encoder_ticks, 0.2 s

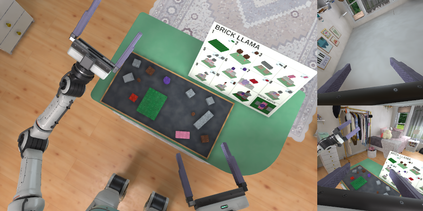R joints 49 46 -9 140 -112 81 34, 454 -130 1192, 74 59 -33, 59 -80 -11, 128. L joints 47 37 -24 96 -12 -5 41, 687 232 1290, 80 -33 51, 18 93 32, 128. Torso joints 342. Camera 418 -13 1877, 16 8 -98, 40 -92 -1
2608,2574,1944,3646,779,2968,2431,128,2578,2471,1770,3139,1915,1990,2516,128,342

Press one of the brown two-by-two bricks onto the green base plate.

2610,2574,1943,3645,780,2969,2431,128,2653,2486,1660,3114,1794,2080,2396,128,342
